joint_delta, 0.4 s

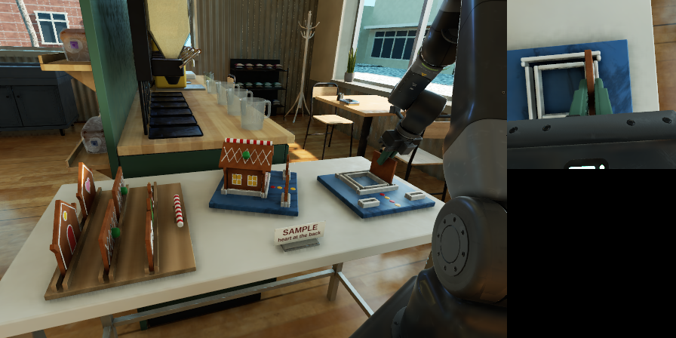R joints 51 46 78 24 34 -48, 446 -482 94, 43 -16 -89, -35 -94 0, 7. Torso joints 441. Base. Camera 44 390 429, 71 -57 -41, -61 -79 4

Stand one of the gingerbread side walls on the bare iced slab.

R500510501507490492499 B500500500
